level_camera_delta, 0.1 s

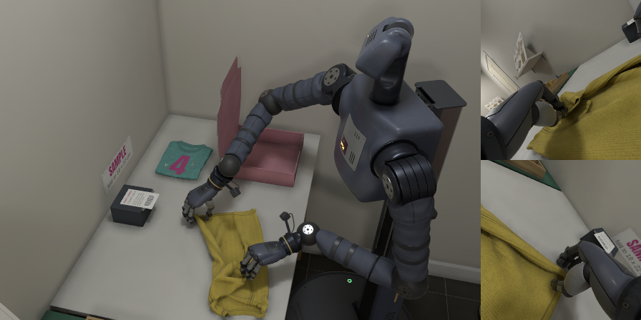R -138 1245 1202, -6 100 -3, -92 -7 -39, 34, tips 15 22 124, 21 71 126, 4 71 125, -13 71 122, -28 72 109. L 15 1220 965, -53 82 -21, 77 57 30, 0, tips 13 -42 124, 21 -48 125, 6 -49 125, -13 -47 121, -27 -49 110. Base. Camera 1264, 0 63 77, 100 0 0

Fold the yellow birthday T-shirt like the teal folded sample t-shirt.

R500501500501500499492t500504500i500494500m500495500r500495500l500495500 L500500500500500500501t508459475i497523488m498512494l500500500 B500500500
